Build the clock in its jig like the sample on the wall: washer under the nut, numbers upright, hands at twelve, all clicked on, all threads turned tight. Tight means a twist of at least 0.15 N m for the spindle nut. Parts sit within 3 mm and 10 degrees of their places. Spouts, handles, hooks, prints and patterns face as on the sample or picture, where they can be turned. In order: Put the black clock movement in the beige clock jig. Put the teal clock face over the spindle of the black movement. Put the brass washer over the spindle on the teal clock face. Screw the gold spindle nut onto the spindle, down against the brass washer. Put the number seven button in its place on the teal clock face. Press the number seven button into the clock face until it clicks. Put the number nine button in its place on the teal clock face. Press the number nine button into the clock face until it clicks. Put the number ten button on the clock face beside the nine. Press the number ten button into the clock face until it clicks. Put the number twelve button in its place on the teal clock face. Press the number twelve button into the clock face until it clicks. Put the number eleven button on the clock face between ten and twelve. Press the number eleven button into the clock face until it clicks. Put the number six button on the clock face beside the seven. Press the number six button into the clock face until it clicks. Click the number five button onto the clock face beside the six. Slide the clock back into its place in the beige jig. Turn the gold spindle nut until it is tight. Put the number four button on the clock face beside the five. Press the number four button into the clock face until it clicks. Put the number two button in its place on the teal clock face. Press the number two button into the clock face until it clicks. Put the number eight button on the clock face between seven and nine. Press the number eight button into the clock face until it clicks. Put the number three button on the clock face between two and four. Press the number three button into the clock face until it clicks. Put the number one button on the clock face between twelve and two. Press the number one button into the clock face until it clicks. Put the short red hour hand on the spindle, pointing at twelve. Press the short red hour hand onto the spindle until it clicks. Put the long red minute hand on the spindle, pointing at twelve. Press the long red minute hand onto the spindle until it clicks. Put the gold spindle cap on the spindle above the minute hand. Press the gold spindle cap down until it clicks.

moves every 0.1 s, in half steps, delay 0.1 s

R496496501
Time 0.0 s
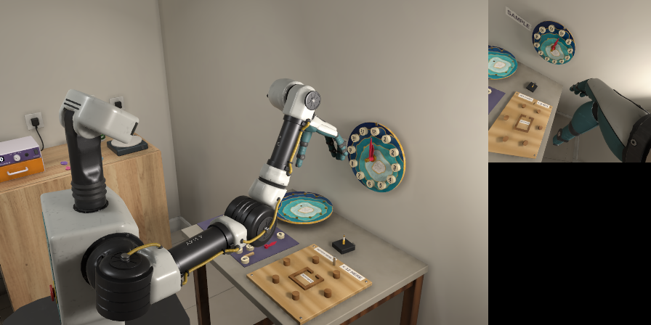C524 R547622536500600500590500544096t515488623i521606624m504606625r487607622l472604602e500634479

R496492501
R496480501e499482498
R496464499e497466495
R494448498501500498500e495450494
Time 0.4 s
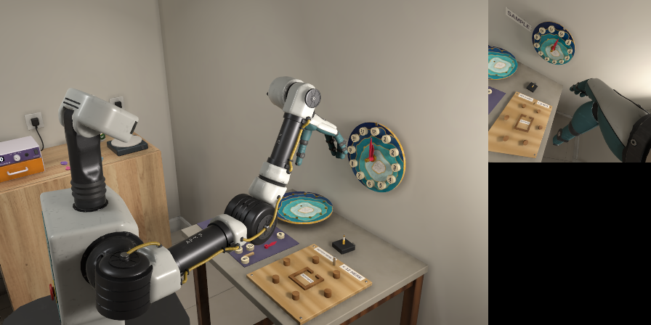C524 R547619535500600500590500544096t515488623i521606624m504606625r487607622l472604602e500630478

R494444500e495442494
R496446501e495442494
R498448501e495444494
R498454501e495450496
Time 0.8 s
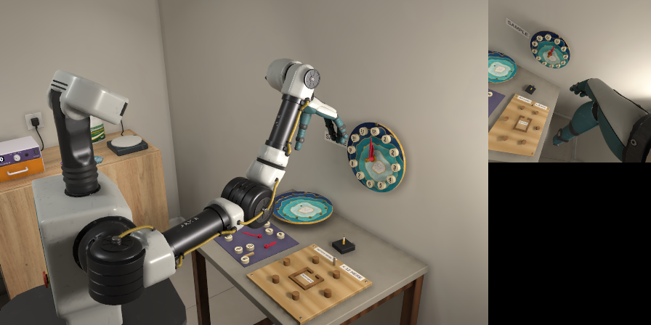C524 R546608535501600500590499544096t515488623i521606624m504606625r487607622l472604602e499619477

R498454501e495450496
R496450501499502498500e492450498
R494444498e494448498
R492444500501500498500e497450497
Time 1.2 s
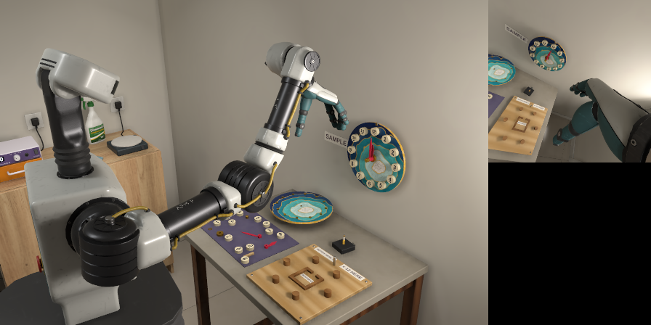C524 R546598535502600499590499543096t515488623i521606624m504606625r487607622l472604602e498609477

R494450500e499456498
R496454499e499458498
R496458499e496462499
R496468499501500498500e496474501
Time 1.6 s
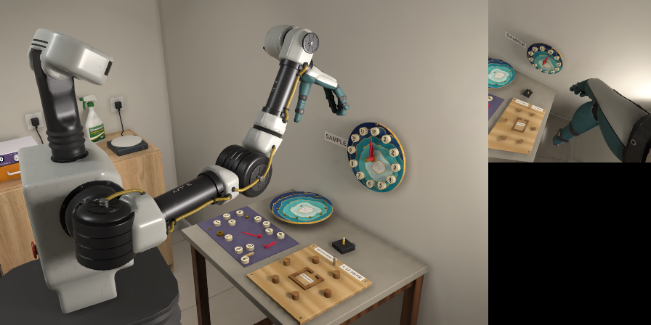C524 R546589535502600500590498543096t515488623i521606624m504606625r487607622l472604602e497599476

hold
hold
hold
R496494501
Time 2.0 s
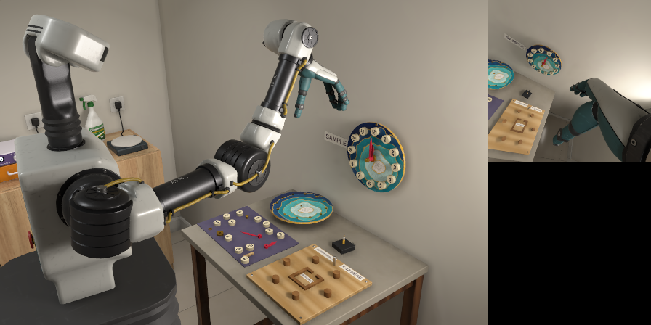C524 R546588535503600500590498543096t515488623i521606624m504606625r487607622l472604602e497599477

hold
hold
B502501504
B506504514
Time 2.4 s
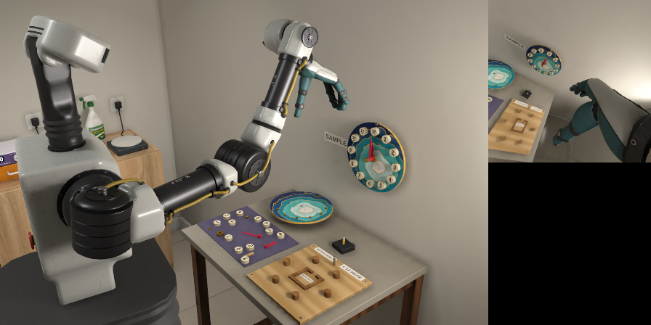C524 R545587535503600500590498544096t515488623i521606624m504606625r487607622l472604602e497599477

B512507527
B518511541
B523515553
B527518561
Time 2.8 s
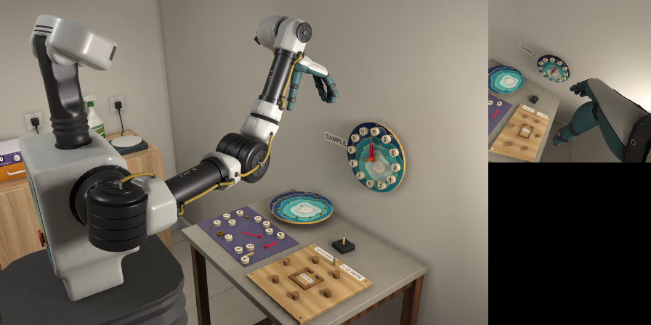C524 R539587557503600501584497554096t515488623i521606624m504606625r487607622l472604602e498598494

B530519567
B532520572
B532521574
B531521573
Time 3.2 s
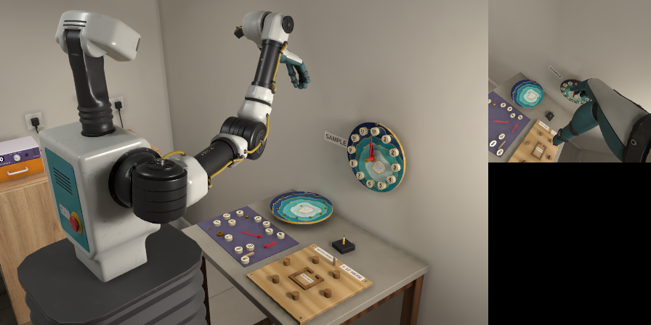C524 R523587596502600501571498571096t515488623i521606624m504606625r487607622l472604602e496598525

B529520568
B527518562
B523515554
B519512543
